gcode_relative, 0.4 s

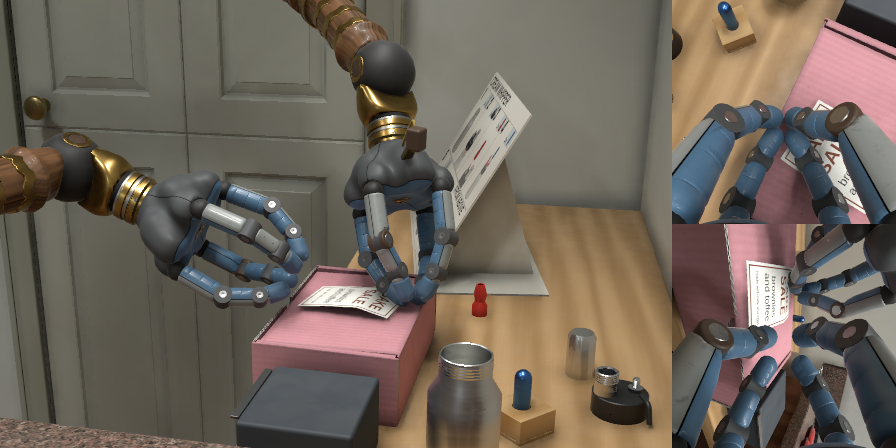R 646 -67 128, 92 3 -39, 29 -70 65, 27, tips 0 -23 179, 24 0 179, 0 24 180, -24 0 179. L 790 -31 103, 23 -53 -81, -42 -81 41, 10, tips 0 15 179, 15 0 179, -1 -14 179, -15 -1 179. Base. Camera 934 -1014 494, -22 93 -30, 97 23 0

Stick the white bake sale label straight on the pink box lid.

T1 G91 G1 X24.3 Y7.6 Z4.4 A-0.3 B13.5 C-1.8 S0.5
T1 M100 (thumb) 0.0 3.1 -0.1
T1 M100 (index) -4.1 0.0 0.0
T1 M100 (middle) 0.0 -3.3 0.1
T1 M100 (ring) 3.8 0.0 0.1
T2 G91 G1 X-0.1 Y0.8 Z1.4 A-0.3 B-0.2 C4.9 S27.3
